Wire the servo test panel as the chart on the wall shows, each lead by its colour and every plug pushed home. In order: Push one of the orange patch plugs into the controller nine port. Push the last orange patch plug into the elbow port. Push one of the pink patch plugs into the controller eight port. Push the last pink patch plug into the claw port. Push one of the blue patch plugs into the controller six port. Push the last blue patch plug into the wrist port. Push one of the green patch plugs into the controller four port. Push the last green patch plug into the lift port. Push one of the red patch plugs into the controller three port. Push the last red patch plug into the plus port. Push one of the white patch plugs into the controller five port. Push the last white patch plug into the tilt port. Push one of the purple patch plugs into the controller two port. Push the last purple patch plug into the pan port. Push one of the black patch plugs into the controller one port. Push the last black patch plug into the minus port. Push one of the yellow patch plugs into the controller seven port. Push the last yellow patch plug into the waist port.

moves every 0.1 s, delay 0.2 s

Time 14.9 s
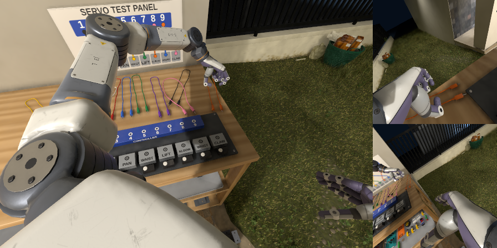C551 R587606281423553535549515586096t515488623i521606624m504606625r487607622l472604602e616585160 L530613397503597476401500488014t517474606i518434608m506457574r490460566l478461560e450545353 E540550

Lt500500499i500502500m500500499r500500499l500500499
Lt500497500m500500501
L500501498499500500500t500497499i500503499m500500501
L501504489496502499500t500498500i500500501r500500501
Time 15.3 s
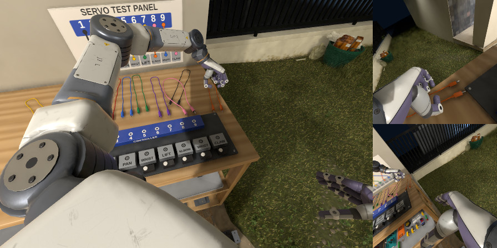C551 R587606281423553535549515586096t515488623i521606624m504606625r487607622l472604602e616586160 L530613397503597476401500488012t517473606i518436607m506457573r490460565l478461559e450544353 E540550

L503509479492504499500t500497499i500503499m500500499r499500500
L508519473488506499500t500500501i499498501m500499500r500500501
L512528472485507500500
L514532482487505500500m500500501
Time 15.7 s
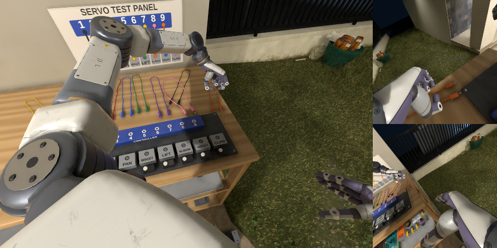C551 R587606281423553535549515586096t515488623i521606624m504606625r487607622l472604602e616586160 L531615391503595468400500491008t517470606i518437607m506457574r490460566l478461559e451548354 E540550

L515530492492503499500
L515524498496502499500
L516516500499501500500
L519510500
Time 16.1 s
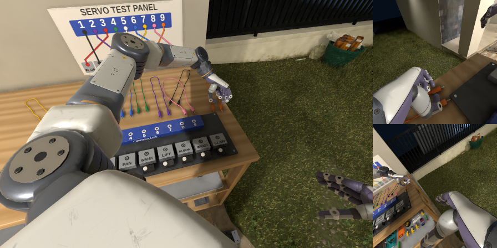C551 R587606281423553535549515586096t515488623i521606624m504606625r487607622l472604602e616586160 L537628384501589454400500498010t517471606i517435608m506457574r490460566l478461559e462558354 E540550

L520506500
L514505500
L504505500
L497504501
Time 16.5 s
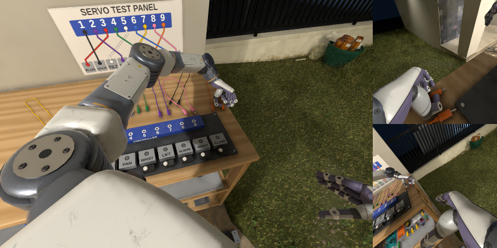C551 R587606281423553535549515586096t515488623i521606624m504606625r487607622l472604602e616585160 L545632385501588453400500499010t517471606i517435608m506457575r490460566l478461559e470562353 E540550

L495503500
L496502500
hold
hold
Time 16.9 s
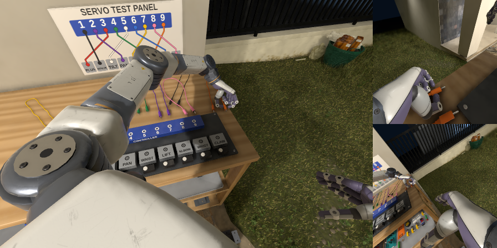C551 R587606281423553535549515586096t515488623i521606624m504606625r487607622l472604602e616586160 L544633385501588453400500498010t517470606i517435608m506457575r490460566l478461559e470562353 E540550

hold
hold
hold
L500498501500498500500t500501500
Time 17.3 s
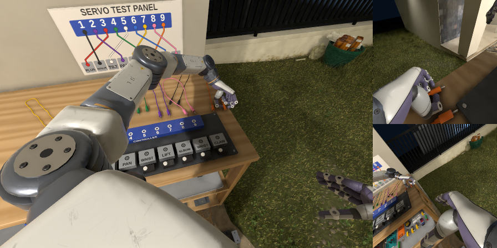C551 R587606281423553535549515586096t515488623i521606624m504606625r487607622l472604602e616586160 L544633385501589453400500499010t517470606i517435608m506457575r490460566l478461559e470562353 E540550

L500496501500496500500
L500498501
L501503500
hold
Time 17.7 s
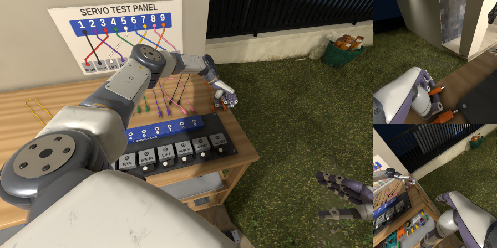C551 R587606281423553535549515586096t515488623i521606624m504606625r487607622l472604602e616586160 L544632385502589454400500495011t517471606i517435608m506457575r490460566l478461559e468561353 E540550

L501502500
hold
hold
Lt500495500i501505500
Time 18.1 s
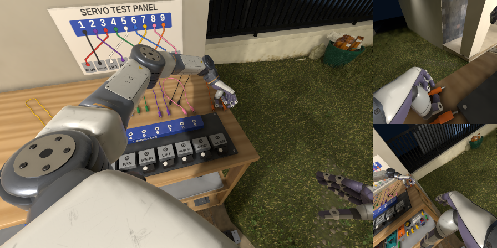C551 R587606281423553535549515586096t515488623i521606624m504606625r487607622l472604602e616586160 L544633385502589454400500495011t518471606i517435608m506457574r490460566l478461559e468562353 E540550

hold
Li501505500
Li500505500
Li500505500
Lt500502500i500501500
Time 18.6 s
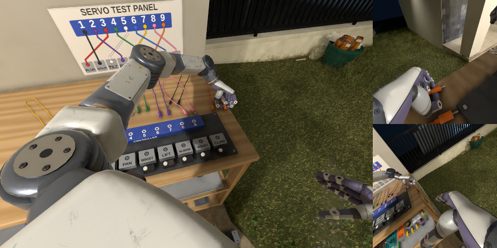C551 R587606281423553535549515586096t515488623i521606624m504606625r487607622l472604602e616586160 L544633385502589454400500495004t518467606i518440608m506457574r490460566l478461559e468562353 E540550

Lt500497498i501504497m500500498r500500498l501500499
Lt501491495i502508494m500500497r500500497l501499497
Lt501487493i502511493m500500497
Lt501493497i501507497m500500497r500500497l501500497
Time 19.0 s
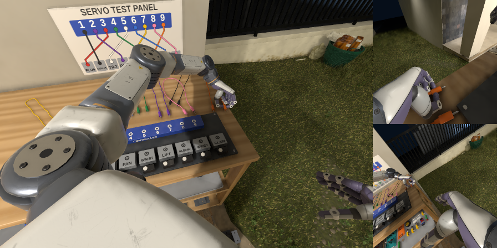C551 R587606281423553535549515586096t515488623i521606624m504606625r487607622l472604602e616586160 L544633385502589454400500495002t518467606i519443607m506457573r490460565l479461559e468562353 E540550

L500497500t501496499i501505499m500500497r500500497l500500498
L500493500m500500497r500500497l500500498
L500487500501501499500m500500497r500500497l500500498
L500482500502502498500i501506497m500500497r500500497l500499498
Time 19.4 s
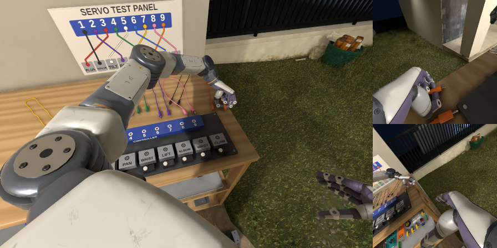C551 R587606281423553535549515586096t515488623i521606624m504606625r487607622l472604602e616586160 L544633385502589454400500495001t518466606i519443608m506457569r490460561l479460555e468561353 E540550

L499479499506505495500
L498479498512509491500t500495498m500500497r500499498l500499498
L496480497516513487500
L494481495518514486500
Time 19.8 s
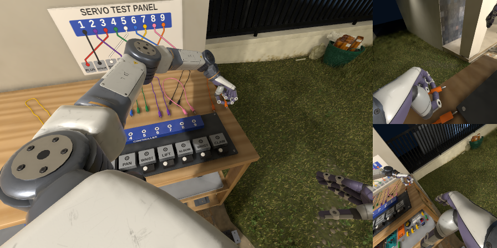C551 R587606281423553535549515586096t515488623i521606624m504606625r487607622l472604602e616585160 L544626385505591459400505501001t518466606i519443608m506457566r491460558l479459553e462556354 E540550

L492481494519514485500m500499498r499499499l500499499
L490482492519515485500
L488483491519515485500m500499499r499499499e466496496
L487485490519515485500r500499499e466498494
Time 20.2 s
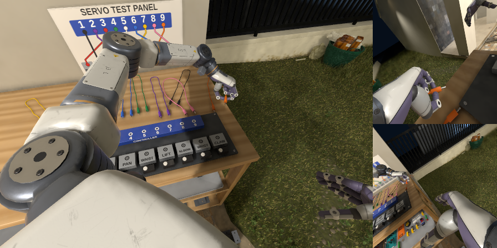C551 R587606281423553535549515586096t515488623i521606624m504606625r487607622l472604602e616586160 L542618384518597483405522524001t518466606i519443608m506456563r490459557l478459551e448553353 E540550

L487488490518514486500t501494497i501507496r500498499e469501493
L488491490515513488500i501506496
L492493493510509491500t501495498i501505497
L496497497505504496500
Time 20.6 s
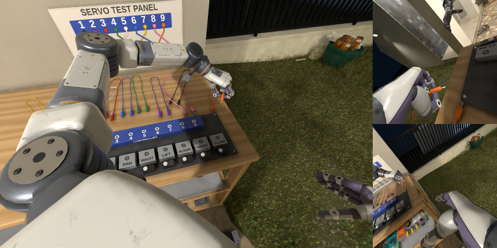C551 R587606281423553535549515586096t515488623i521606624m504606625r487607622l472604602e616586160 L537612380536593504418529550001t518466606i518443608m506455563r490457556l478458551e435553350 E540550

hold
hold
L500501500
hold
